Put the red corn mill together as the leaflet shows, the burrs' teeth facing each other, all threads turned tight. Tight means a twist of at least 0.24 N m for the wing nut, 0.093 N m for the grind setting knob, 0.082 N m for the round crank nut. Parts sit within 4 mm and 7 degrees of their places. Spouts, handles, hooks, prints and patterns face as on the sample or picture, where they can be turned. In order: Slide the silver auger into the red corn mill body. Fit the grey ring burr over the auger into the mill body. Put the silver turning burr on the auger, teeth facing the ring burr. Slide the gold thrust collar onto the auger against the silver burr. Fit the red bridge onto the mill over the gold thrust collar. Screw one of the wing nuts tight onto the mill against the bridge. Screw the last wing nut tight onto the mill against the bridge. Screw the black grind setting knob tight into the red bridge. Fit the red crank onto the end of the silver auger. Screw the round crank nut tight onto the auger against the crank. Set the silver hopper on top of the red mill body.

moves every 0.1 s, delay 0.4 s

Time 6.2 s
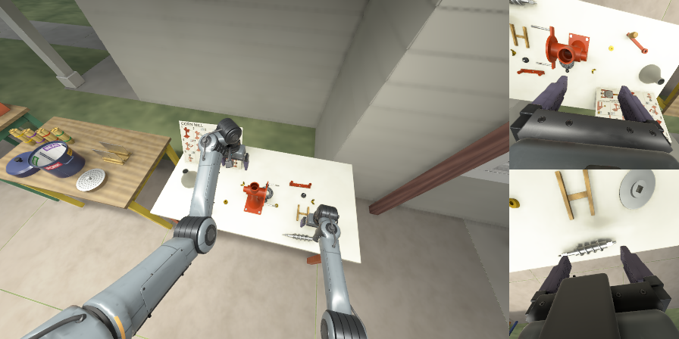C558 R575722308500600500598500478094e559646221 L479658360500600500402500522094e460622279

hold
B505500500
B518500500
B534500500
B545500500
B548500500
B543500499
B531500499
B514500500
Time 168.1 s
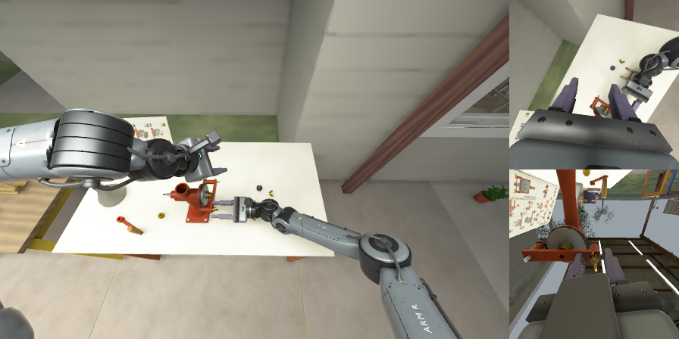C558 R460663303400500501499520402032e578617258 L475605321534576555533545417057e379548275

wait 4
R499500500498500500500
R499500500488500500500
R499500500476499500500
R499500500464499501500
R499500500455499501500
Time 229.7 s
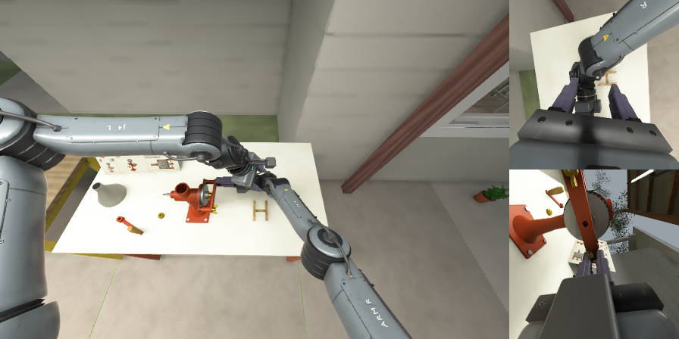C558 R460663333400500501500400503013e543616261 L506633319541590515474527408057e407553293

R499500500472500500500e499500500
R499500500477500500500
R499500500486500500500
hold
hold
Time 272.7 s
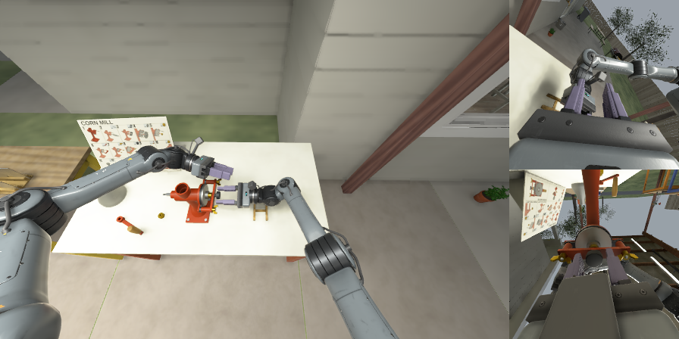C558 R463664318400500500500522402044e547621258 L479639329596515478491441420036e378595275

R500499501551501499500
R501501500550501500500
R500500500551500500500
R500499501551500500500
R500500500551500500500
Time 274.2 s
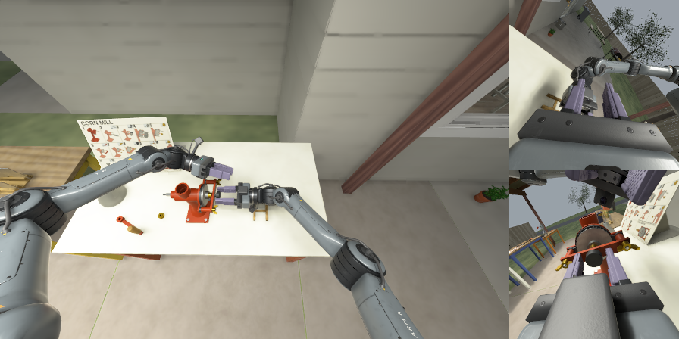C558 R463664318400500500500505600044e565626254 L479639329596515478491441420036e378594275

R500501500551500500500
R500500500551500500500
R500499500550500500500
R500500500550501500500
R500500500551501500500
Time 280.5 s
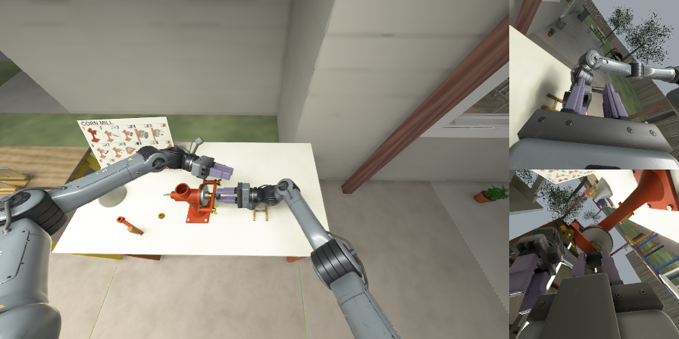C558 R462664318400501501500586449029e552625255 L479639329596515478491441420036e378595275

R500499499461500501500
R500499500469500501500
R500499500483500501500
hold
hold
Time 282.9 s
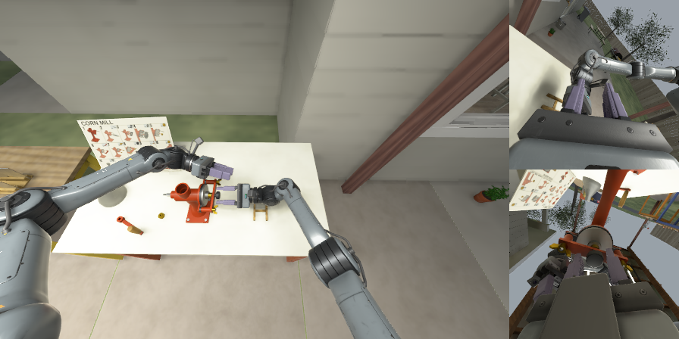C558 R463664318400500500500557418044e551624256 L479639329596515478491441420036e378595275

R500500500552501499500
R500500501552501500500
R500501500552500500500
R501500500552500500500
R500500500552501500500
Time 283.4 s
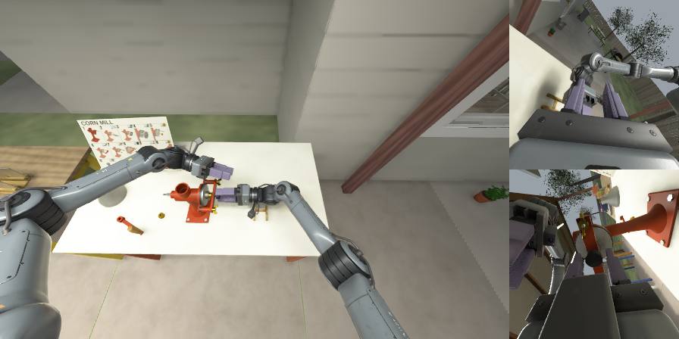C558 R462664318400500500500600503044e558627254 L479639329596515478491441420036e378595275

R500500500552501500500
R500500500552501499500
R500500501552501499500
R500500500552500500500
R500500500551500500500
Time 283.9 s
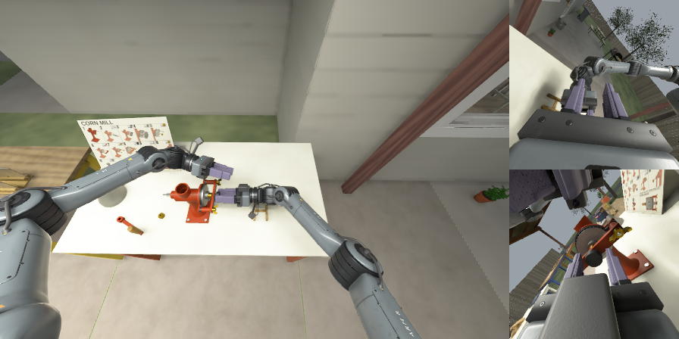C558 R463664318400499500500552585044e564626254 L479639329596515478491441420036e378595275

R500500501544501500500
R500501500533500500500
R500500499518500500500
R500500500
hold
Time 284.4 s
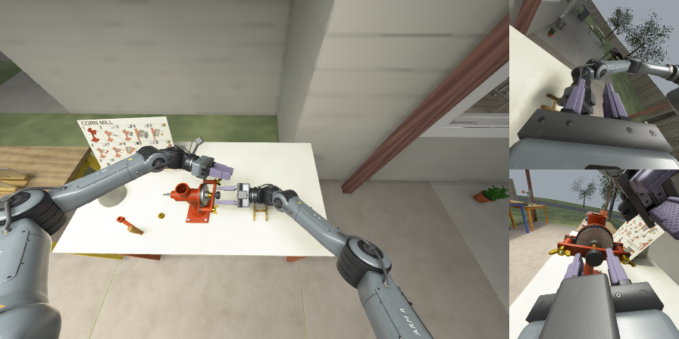C558 R462664318400500500500457590044e568623256 L479639329596515478491441420036e378595275

R500500500500500500500
hold
R500500500500500500460
R500500500500500500460
R500500500500500500460
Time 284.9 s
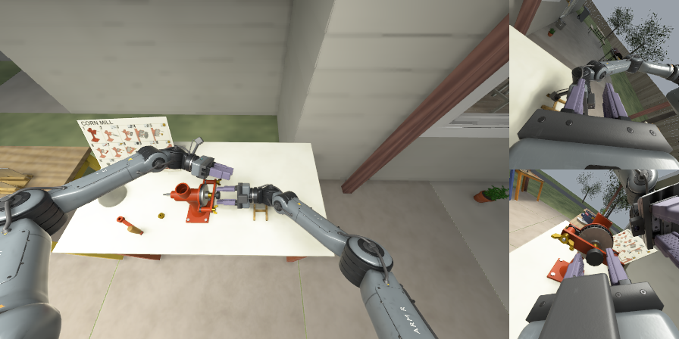C558 R462664318400500500500431572044e569622256 L479639329596515478491441420036e378595275

hold
hold
R500500500500500500465
hold
hold
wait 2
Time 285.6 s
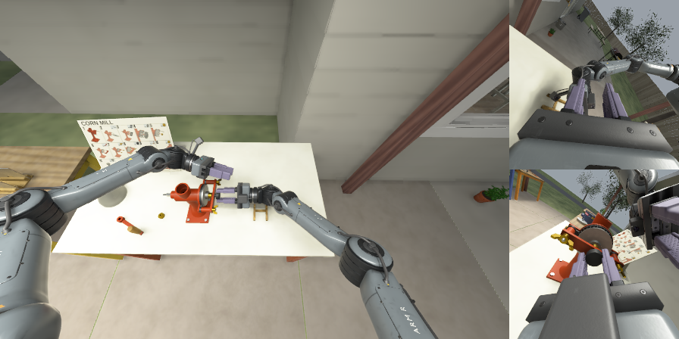C558 R463664318400499500500431572030e569622256 L479639329596515478491441420036e378595275

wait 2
R500501499498500500500
R500501499487500500500
R500500500475500500500e501500500
R500500500463500500500
R500500500454499500500
R499500500456499500500
R499499500465500500500
R499499500478500501500
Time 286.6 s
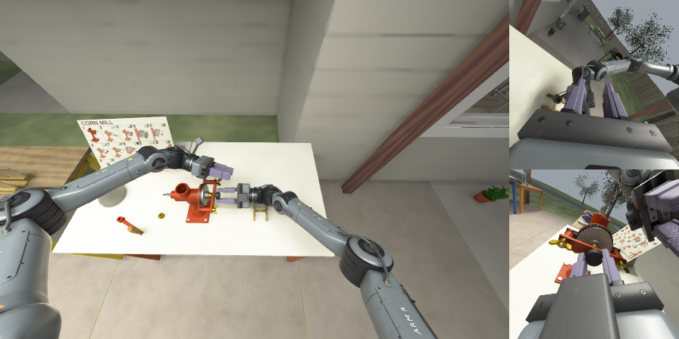C558 R463664318400500500501448586030e569622256 L479639329596515478491441420036e378595275

hold
R499499501496500500500
hold
R499499501497500500516
L499495497
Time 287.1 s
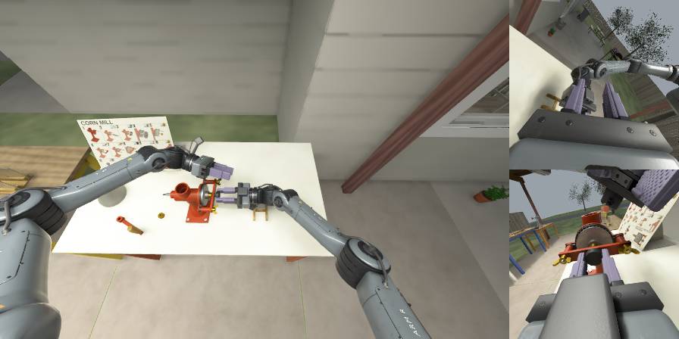C558 R463664318400500500500501600030e568624255 L479639329596515478491441420036e378595275

L499490493
L499485490
L500482488
L500484489
L500488492
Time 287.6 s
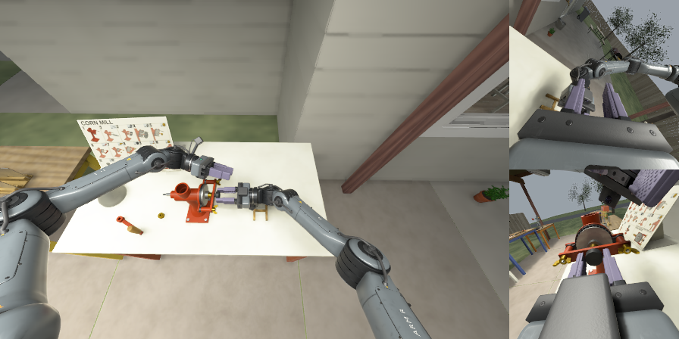C558 R462664318400500500500502600041e567624255 L479638328596515478491441420036e377594275

L500493495
hold
R501500499
R504500499501500500500
R510500500502500500500
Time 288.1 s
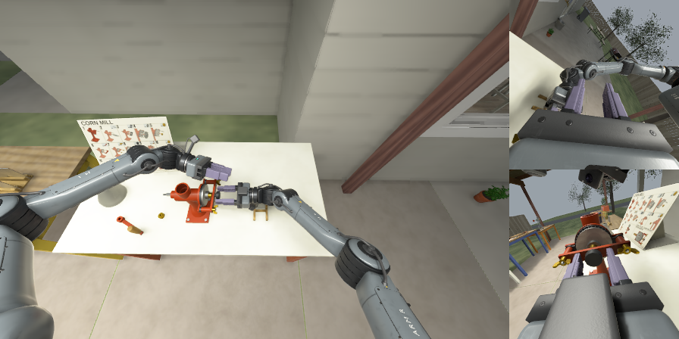C558 R462664318400500500500504600046e567624255 L479630323596516478491441420036e373591270

R516500500502500500500
R522499497
R526496493
R526491486501500500500
R523486479
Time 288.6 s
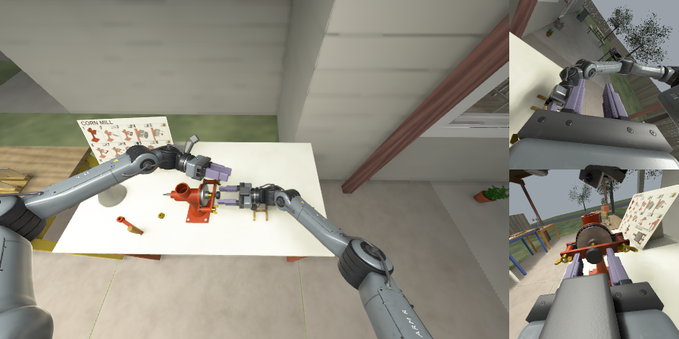C558 R465664318400500500500502600046e569624255 L479630322596515478491441420036e372591270

R516480470
R510476464
R507473461
R506474460e531498477
R504476465 Le500497501
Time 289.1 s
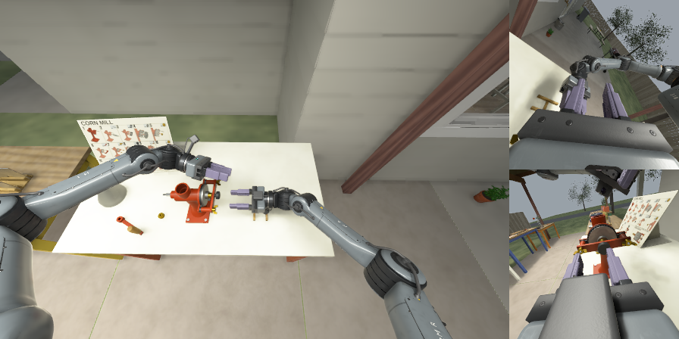C558 R478659310400500501501501600046e585624249 L479630322596515478491441420036e372591270

R503480471
R502486480
R502492488
R501496495
hold
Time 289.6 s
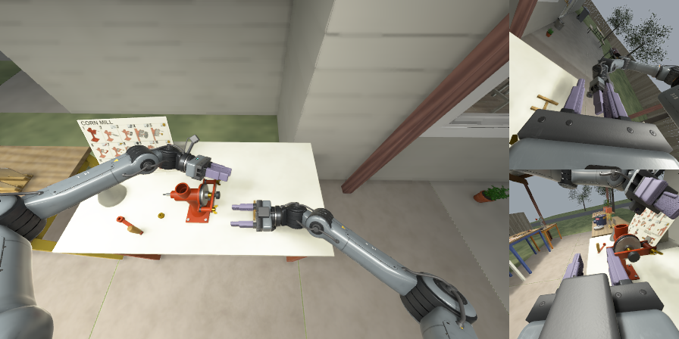C558 R482645290400500501501501600046e603624236 L479630322596515478491441420036e372591270

hold
hold
B500502500
B498509500
B496518500
B494527501
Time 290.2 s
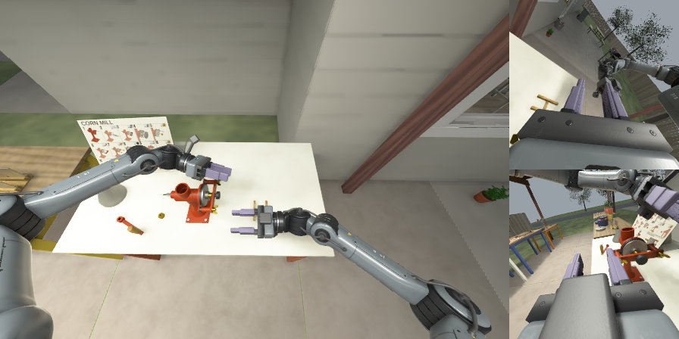C558 R482642286400500500500501600046e607624232 L479630322596515478491441420036e372590270

B493535501
B492543501
B490550500
B489556500
R499500499 B488560501
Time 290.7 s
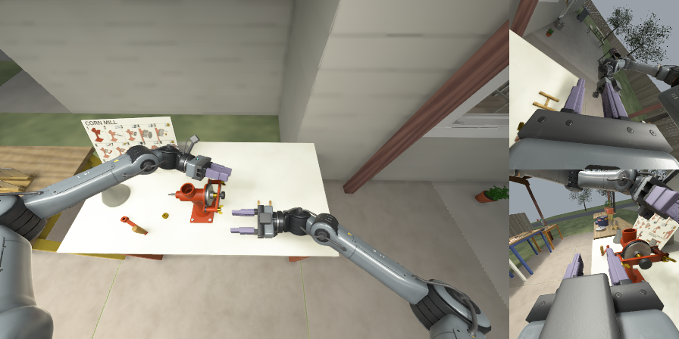C558 R479638287400500501501501600046e603620232 L477626323596515477491441420036e369586271

B487563501
B487566501
B486567501
B486567501
B487565501
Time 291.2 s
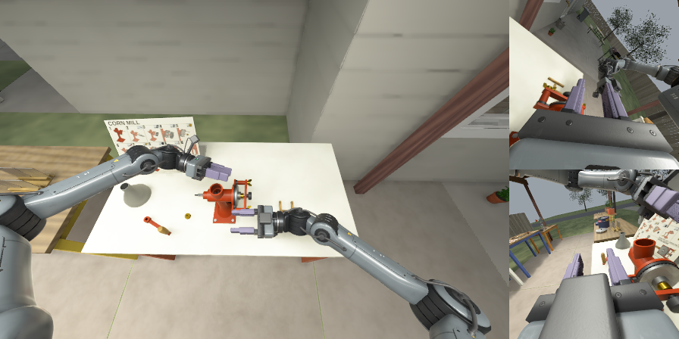C558 R479640286400500500500501600046e604622233 L476628323596515478491441420036e369589270

B488562501
B489558501
B490553500
B490546500
B492539501
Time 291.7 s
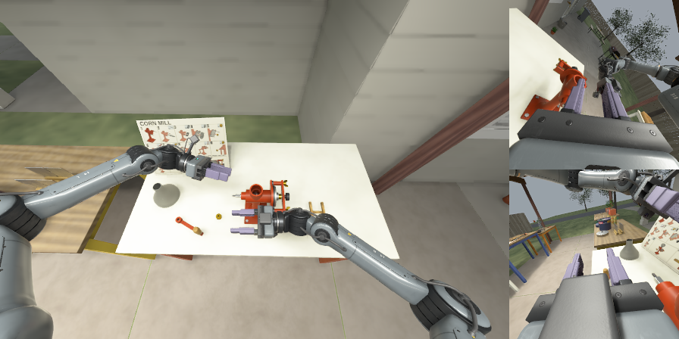C558 R476638289400500501501501600046e600619234 L473626326596515477490441420036e366586274

B494531501
B495523500
B497514500
hold
hold
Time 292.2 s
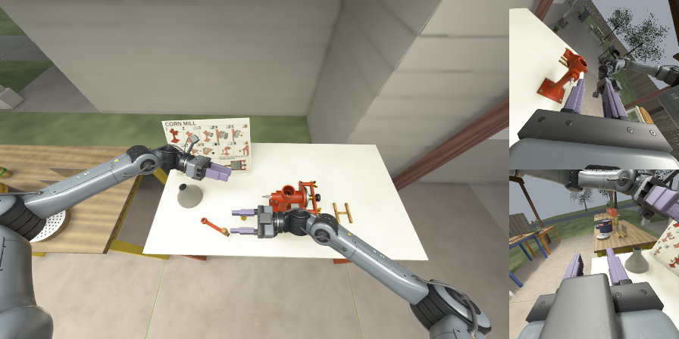C558 R486643288400499499499501600046e611624236 L482630325597516479492441420036e376591271

hold
hold
hold
hold
hold
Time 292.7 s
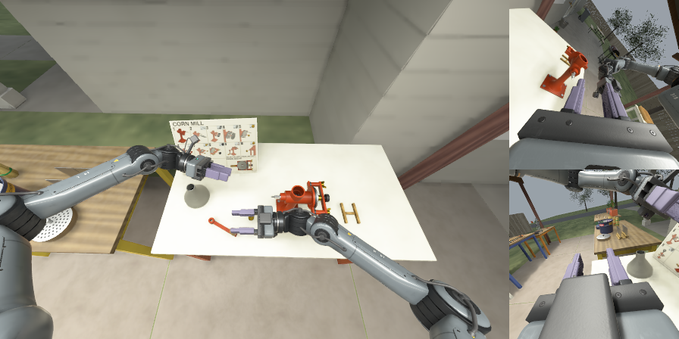C558 R481641286400500500500501600046e606622233 L478628323596515478491441420036e371589270

R500503501500500498514
R500506502500500495500
R501510505499501492500
R501515507499501488500
R501519508499501484500
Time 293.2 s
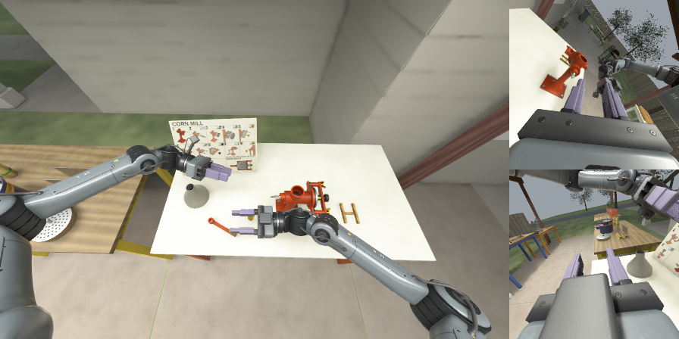C558 R481641286400500500500501600046e605622233 L478629323596515478491441420036e371589270

R502522509498501482500
R503523510498502482500
R503523510499502482500
R503523509499501481500
R504522509499501481500
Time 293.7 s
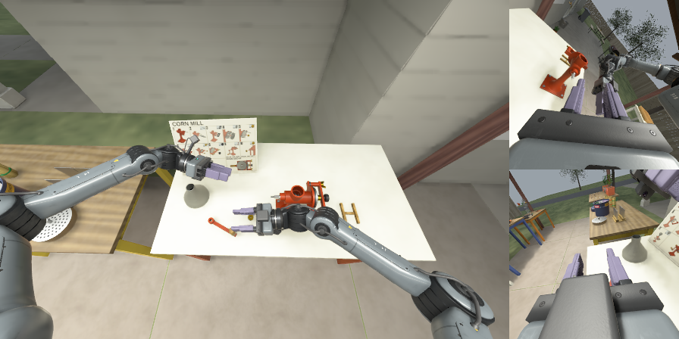C558 R481649289402521501502502600046e605619237 L478628323596515478491441420036e371589270

R505522509498501481500
R505522510498502481500
R505522509499501482500
R506522509499501482500
R507521509498502481500e478484522
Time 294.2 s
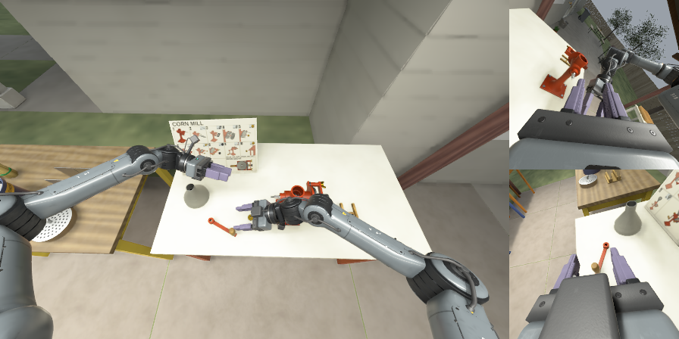C558 R483661295416553503506503600060e602612246 L478628323596515478491441420036e371589270

R506520510499502481500
R507521510499501482500
R508521508498501482500
R508520508498501481500
R508519509499501481500
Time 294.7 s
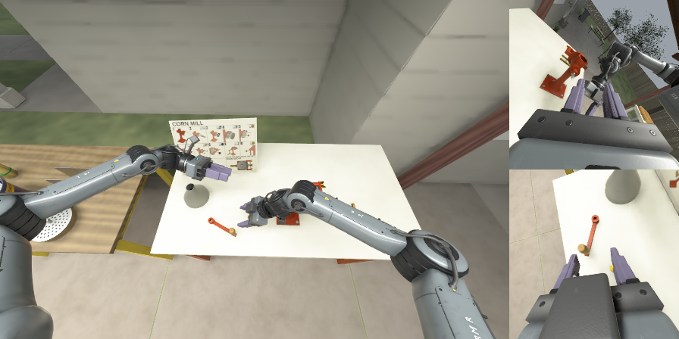C558 R487673300439579503510503599060e592605257 L478628323596515478491441420036e371589270

R508520509499502481500
R509520508498502482500
R508517508499501484500
R507513507499501486500
R505509504499501490500
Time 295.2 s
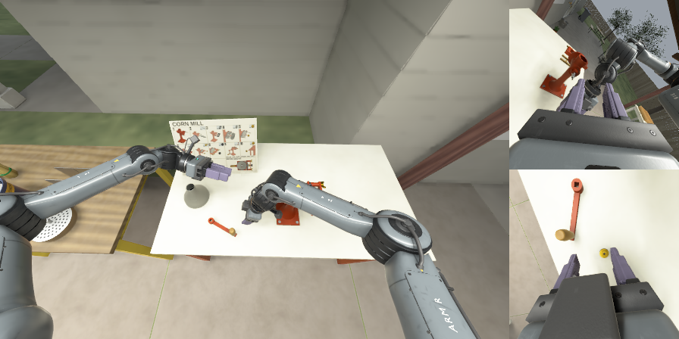C558 R491685305470595502513502599060e575599267 L478629323596515478491441420036e371589270

R503506502500500494500
R502503501500500497500
R501501500
hold
hold
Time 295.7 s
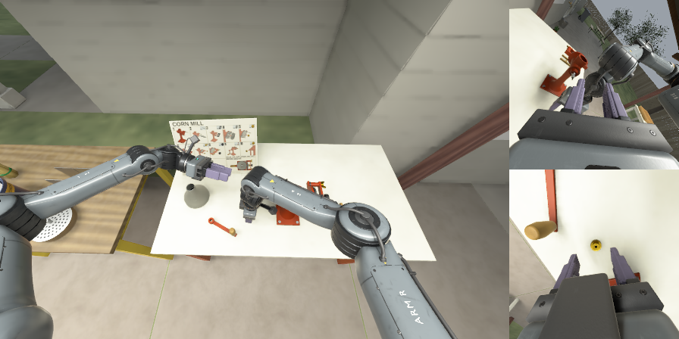C558 R495692309494600500516500599060e556597270 L478629323596515478491441420036e371589270

hold
R500504501500500500482
R500508501
R500514500
R500518501
R499520501501499500500
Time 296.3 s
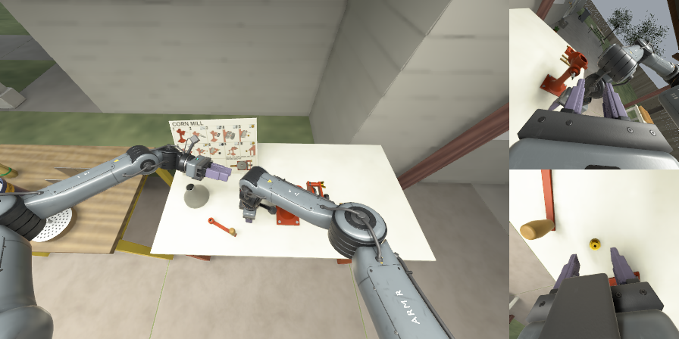C558 R495693309496600500515500599060e554597270 L478629323596515478491441420036e371589270

R499520500
R500516500
R500511500
R500507501
R500504501
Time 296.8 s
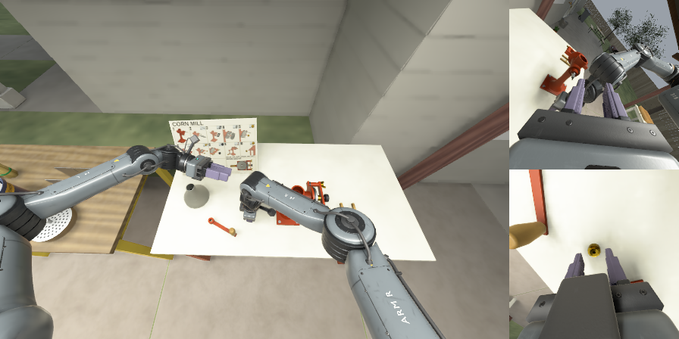C558 R495702309496600501515500599042e551601269 L478629323596515478491441420036e371589270

R500501500
hold
hold
R500500500
R500500500500500500460 L500500500500500500525
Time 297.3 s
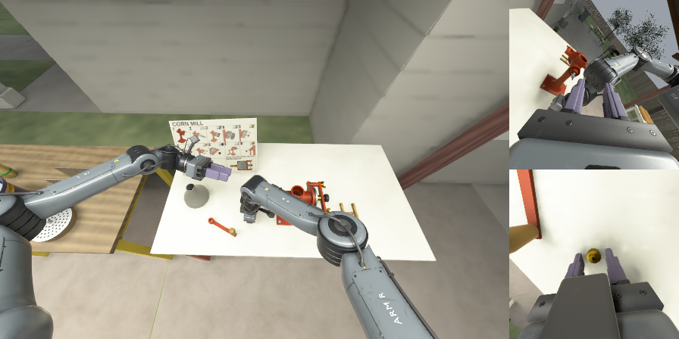C558 R495706309496600501515499599042e548604267 L478629323596515478491441420036e371589270

R500500500500500500460 L500502500499499501500
R500500500500500500460 L499504499498497502500
R500500500500500500464 L498508498496494504500
L497511497493492506500
L497514497492490507500
L496516497491489508500
L496517496490488509500
L495517496490488509500
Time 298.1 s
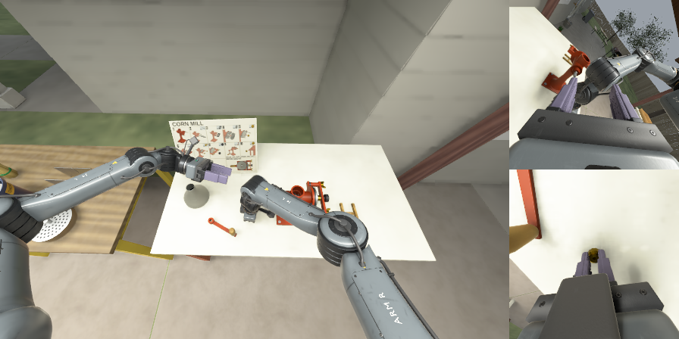C558 R495706309496600501515499599017e549604267 L477631322597518482497438422061e369589268

L495517496491488508500
L495517496490487508500
R500498500 L495517496490487509500
R500495500 L495517496490488509500
R500489500 L495517496490488508500
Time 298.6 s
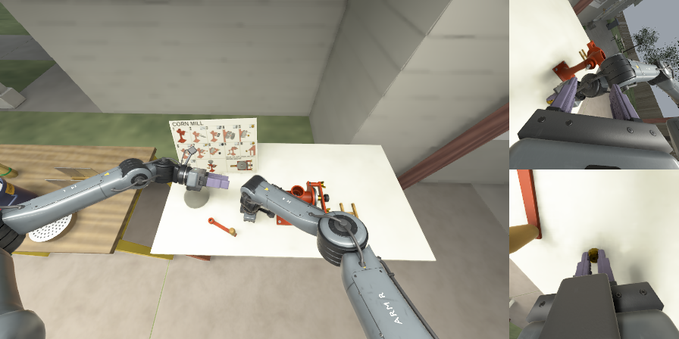C558 R495706309496600501515499599016e549604267 L475639320595531498523427436061e365588262

R501482500 L495518496490488508500
R503476496e513485507 L495518495491488508500
R507473491 L495517495491487508500
R513475484 L494517495490487508500
R518480477 L494517495490487508500
